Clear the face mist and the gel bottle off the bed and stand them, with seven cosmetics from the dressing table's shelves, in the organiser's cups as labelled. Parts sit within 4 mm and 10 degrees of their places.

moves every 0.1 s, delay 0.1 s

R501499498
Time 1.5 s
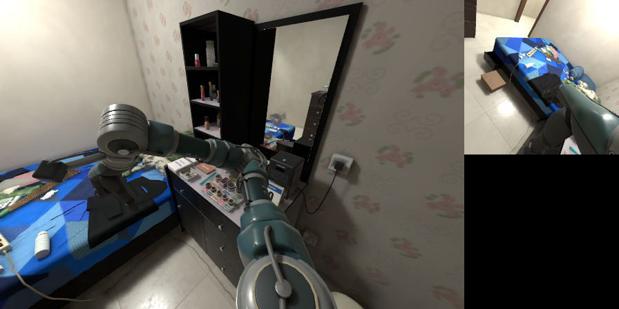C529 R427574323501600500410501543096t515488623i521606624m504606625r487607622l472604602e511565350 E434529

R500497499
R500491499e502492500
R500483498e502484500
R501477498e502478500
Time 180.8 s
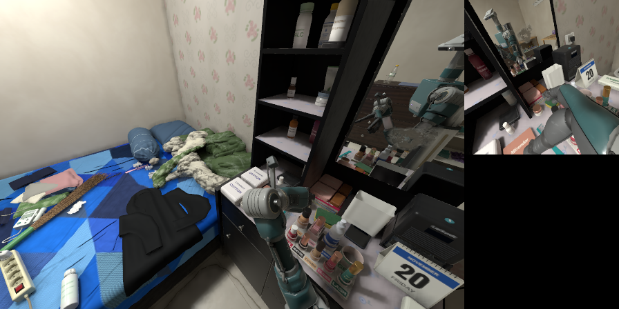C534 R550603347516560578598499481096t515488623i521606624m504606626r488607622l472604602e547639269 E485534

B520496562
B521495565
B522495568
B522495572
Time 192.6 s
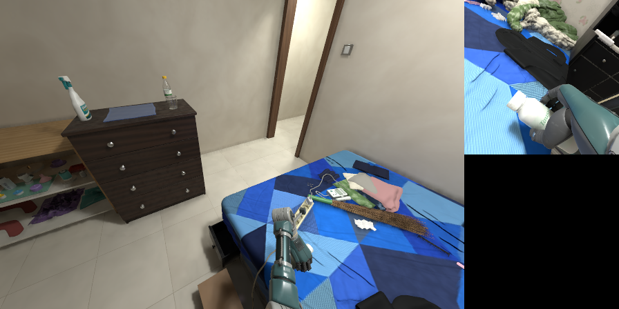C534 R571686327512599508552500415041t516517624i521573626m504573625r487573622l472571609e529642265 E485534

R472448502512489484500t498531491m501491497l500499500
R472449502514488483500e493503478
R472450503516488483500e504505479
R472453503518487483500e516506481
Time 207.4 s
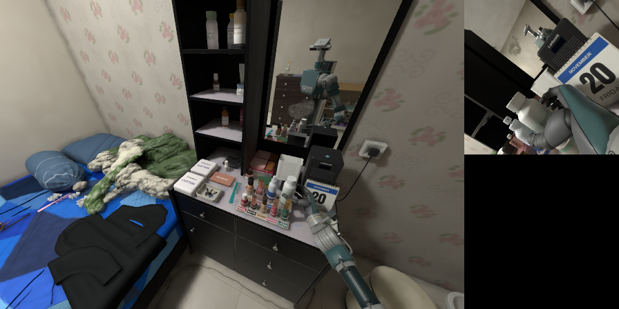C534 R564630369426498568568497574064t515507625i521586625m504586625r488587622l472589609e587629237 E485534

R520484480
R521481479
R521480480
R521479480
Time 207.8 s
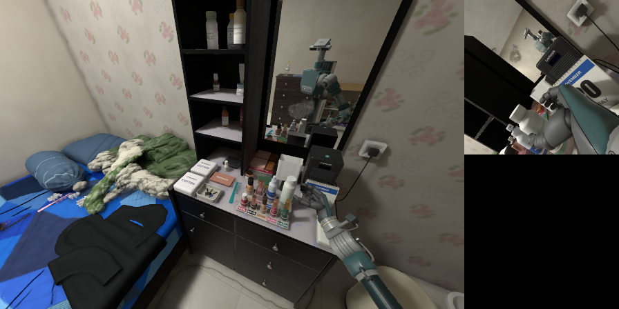C534 R572624361426498568568497574064t515507625i521586625m504586625r488587622l472589609e594622229 E485534

R521479480
R520479481
R519480482
R516483485
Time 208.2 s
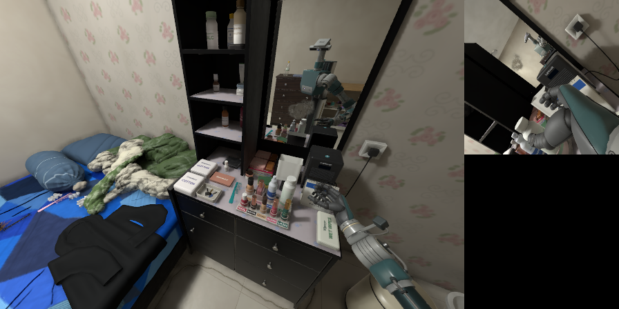C534 R581615353426498568568497574064t515507625i521586625m504586625r488587622l472589609e600613221 E485534

R511488489
R506493494
hold
hold
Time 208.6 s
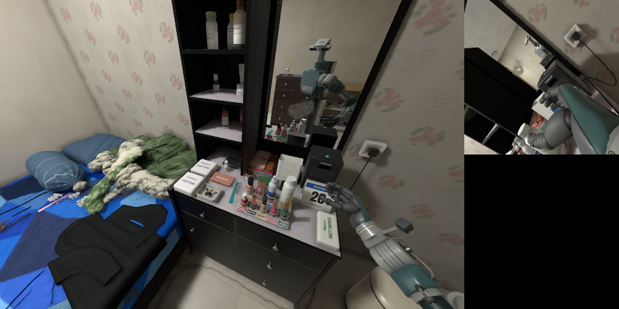C534 R587609348426498568568497574064t515507625i521586625m504586625r488587622l472589609e603607216 E485534

hold
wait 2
R498501500
hold
R499500500
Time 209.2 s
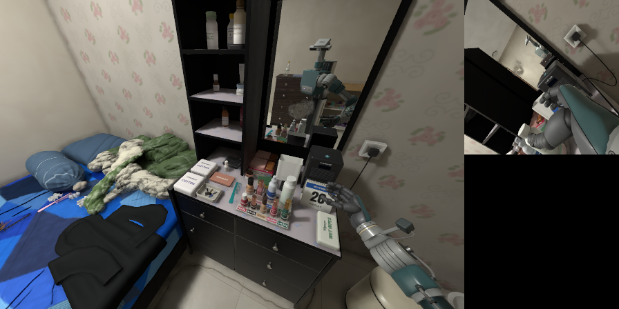C534 R587610348426498567568497574064t515507625i521586625m504586625r488587622l472589609e603607216 E485534

hold
hold
hold
hold
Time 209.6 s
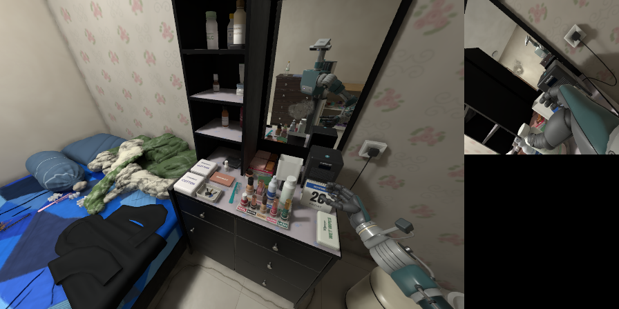C534 R587610348426498568568497574064t515507625i521586625m504586625r488587622l472589609e603607216 E485534

hold
hold
hold
hold
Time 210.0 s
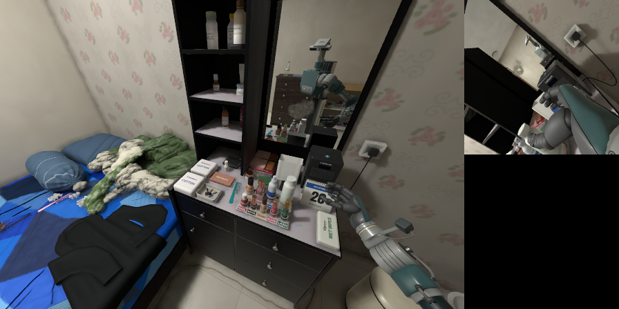C534 R587610348426498568568497574064t515507625i521586625m504586625r488587622l472589609e603607216 E485534

done
